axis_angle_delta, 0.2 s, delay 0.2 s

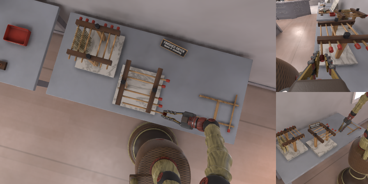R 395 -13 246, 22 75 -62, 96 -28 -1, 18. Base. Camera 447 162 1412, 7 0 -100, -1 -100 0

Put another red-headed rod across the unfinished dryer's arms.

position: 0.2 0.9 0.0; rotation: -0.65 0.05 -0.76 0.1; gripper: 0.9
base: 0.0 0.0 0.0
